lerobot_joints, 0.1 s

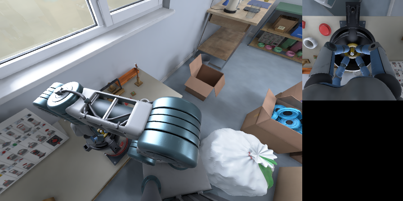R joints -81 18 -21 126 0 74 -22, 189 366 293, 0 0 -100, 8 100 0, 33, tips 0 -26 157, 26 0 157, 0 26 157, -27 0 157. Torso joints 587. Base. Camera 9 153 785, 53 -8 -84, -14 -99 0
{"j1.pos": -80.8, "j2.pos": 17.6, "j3.pos": -20.7, "j4.pos": 126.3, "j5.pos": 0.0, "j6.pos": 74.4, "j7.pos": -22.4, "grip.pos": 21, "thumb_x.pos": 0.0, "thumb_y.pos": -26.0, "thumb_z.pos": 157.0, "index_x.pos": 25.6, "index_y.pos": 0.0, "index_z.pos": 156.9, "middle_x.pos": 0.0, "middle_y.pos": 26.4, "middle_z.pos": 157.2, "ring_x.pos": -26.8, "ring_y.pos": 0.0, "ring_z.pos": 157.3, "t1.pos": 587.1, "forward.pos": 0.0, "left.pos": 0.0, "turn_left.pos": 0.0}

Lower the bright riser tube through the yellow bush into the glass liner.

{"j1.pos": -80.6, "j2.pos": 17.3, "j3.pos": -21.3, "j4.pos": 123.3, "j5.pos": 0.0, "j6.pos": 77.9, "j7.pos": -22.3, "grip.pos": 8, "thumb_x.pos": 0.0, "thumb_y.pos": -15.0, "thumb_z.pos": 152.0, "index_x.pos": 7.6, "index_y.pos": 0.0, "index_z.pos": 148.9, "middle_x.pos": 0.0, "middle_y.pos": 8.4, "middle_z.pos": 149.2, "ring_x.pos": -7.8, "ring_y.pos": 0.0, "ring_z.pos": 149.3, "t1.pos": 587.1, "forward.pos": -0.3, "left.pos": 0.0, "turn_left.pos": 0.0}
